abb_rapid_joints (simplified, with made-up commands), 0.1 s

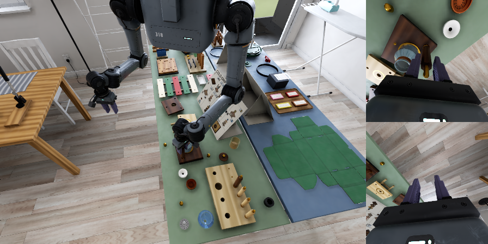R joints -20 11 2 128 33 -111 138, 299 -328 280, 0 0 -100, 21 -98 0, 38. L joints 2 10 -26 90 -74 -79 -18, 328 102 128, 1 -1 -100, 89 -47 1, 34. Torso joints 786. Base. Camera 767 295 974, -58 -24 -78, -34 94 -3
T_ROB_R: MoveAbsJ [-19.8,11.0,2.2,127.6,32.7,-111.0,138.3], v10, fine, tool0;
T_ROB_R: g_MoveTo 38.1;
T_ROB_L: MoveAbsJ [2.2,10.5,-25.5,90.0,-74.2,-78.8,-18.2], v10, fine, tool0;
T_ROB_L: g_MoveTo 34.1;
Set_torso [785.7];
Set_base [0.0,0.0,0.0];

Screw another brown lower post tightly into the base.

T_ROB_R: MoveAbsJ [-19.7,11.0,2.2,127.7,32.7,-111.0,138.4], v20, fine, tool0;
T_ROB_L: MoveAbsJ [-2.5,7.2,-20.4,92.1,-64.0,-83.2,-7.6], v300, fine, tool0;
Set_base [-0.2,0.2,0.0];
